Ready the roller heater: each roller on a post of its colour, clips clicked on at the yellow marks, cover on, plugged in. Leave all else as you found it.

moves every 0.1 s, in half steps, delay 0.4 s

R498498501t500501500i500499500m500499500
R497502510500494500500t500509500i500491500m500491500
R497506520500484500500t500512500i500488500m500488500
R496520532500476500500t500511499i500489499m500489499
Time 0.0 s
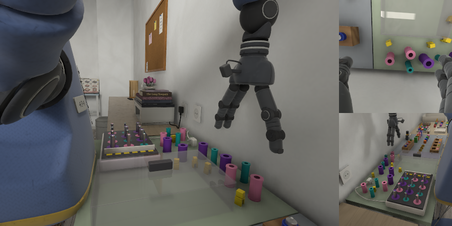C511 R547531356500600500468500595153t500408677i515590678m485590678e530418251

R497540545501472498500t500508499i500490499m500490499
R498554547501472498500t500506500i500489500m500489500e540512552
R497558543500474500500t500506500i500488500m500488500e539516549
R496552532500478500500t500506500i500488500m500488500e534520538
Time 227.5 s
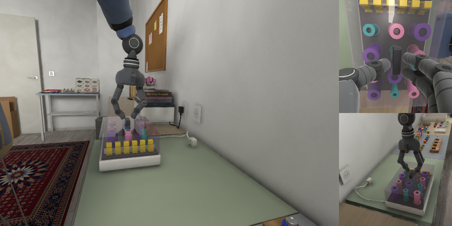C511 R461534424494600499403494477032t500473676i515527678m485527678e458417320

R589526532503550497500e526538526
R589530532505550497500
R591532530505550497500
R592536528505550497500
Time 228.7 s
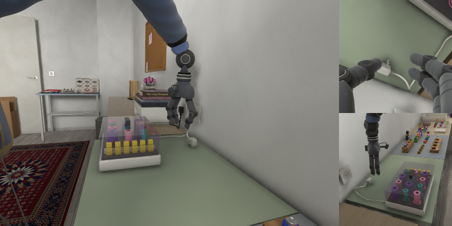C511 R518550442499599510438491578050t500463676i515535678m485535678e473444337

R511512505504520499500
R501502502
hold
hold
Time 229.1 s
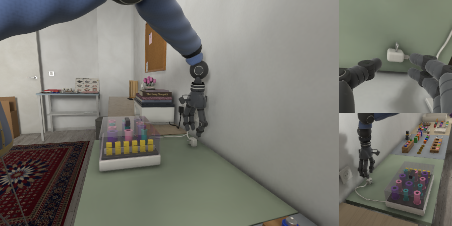C511 R531559446501599513466488593050t500463676i515535678m485535678e477453340

R495508505499500496500
R492518506499502496500
R494524507e504514507
R498526506
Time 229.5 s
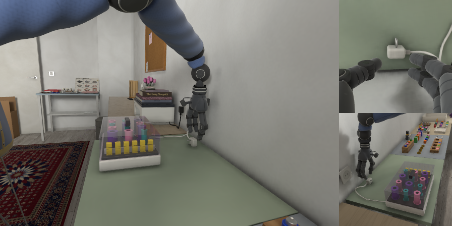C511 R533560447502599515472486595050t500463676i515535678m485535678e477454340

R498522506
R497514503501500498500
hold
hold
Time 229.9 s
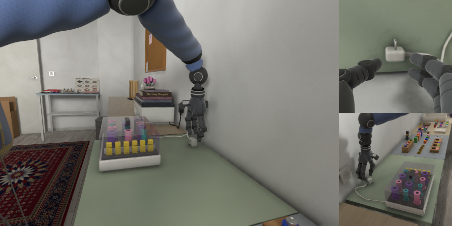C511 R532564447504599514472487595050t500463676i515535678m485535678e478456340

R498496501
hold
Rt500504500i500496500m500497500
Rt500511500i500488500m500489500
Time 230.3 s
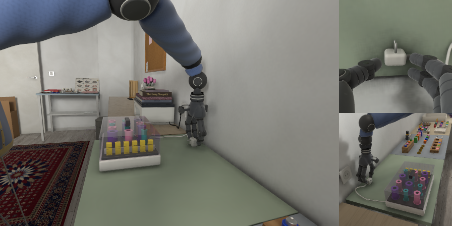C511 R532568448504599514472487595050t500463676i515535678m485535678e478458340

Rt500511500
Rt500499500i500500499m500501500
Rt500502499i500497498m500503500
Rt500506497i500493497m500500499
R496496501500502500500t500509497m500496499
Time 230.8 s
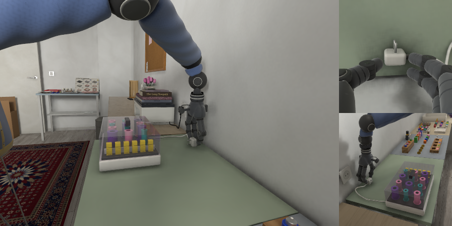C511 R532568448505599514472487595042t500467676i515532678m485532678e478458340

R485490496500508500500t500507498i500492498
R470482490500516500500t500508498i500489497m500496499
R449482482499524502500
R432486476499528502500e500496461
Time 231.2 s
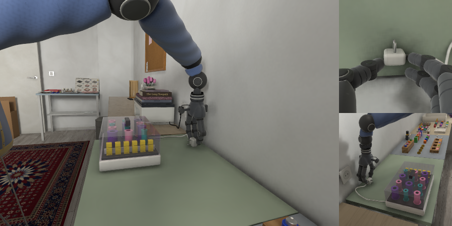C511 R532568448505599514472487595040t500469676i515532678m485529677e478458340

R416492472499530502500i500488497e500498454
R407496467499532502500e501504451
R411504468499532502500e501508457
R424508474499528502500e502512469
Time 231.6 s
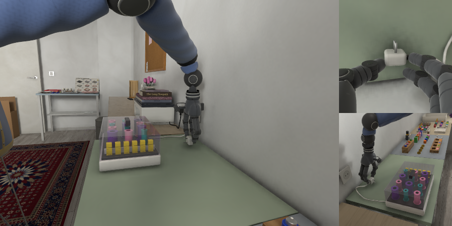C511 R526565446506599514483487598036t500471676i515533678m485525676e478457335

R444514483499524502500e503514480
R463516490501518504500
R483510495500508516500
R499504498499500529500e501504511
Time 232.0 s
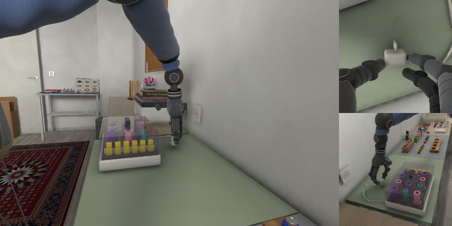C511 R507565439509599513507487599036t500471676i515533678m485524676e478456324

R504502501497496534500e498490524
R504502501497496534500
R503504503497496534500e506516531
R504504501499496535500e504506540
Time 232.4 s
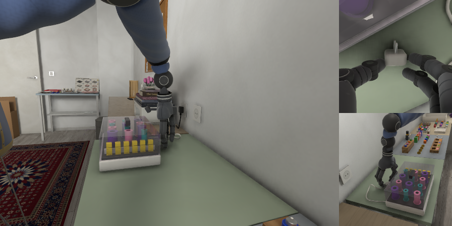C511 R499568436506599512521487597036t500471676i515533678m485524676e478459321

R504504501500496533500e500496548
R501504502498496532500
R501504502498496532500
R503504503498496531500e501512568
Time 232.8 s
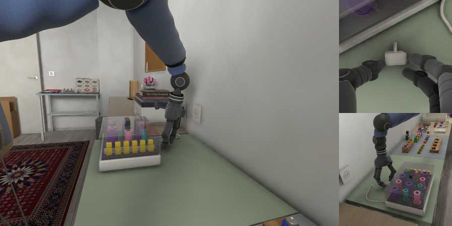C511 R500568436481598511522494597035t500471675i515534678m485524676e479458326

R501502502499496520500
hold
hold
hold
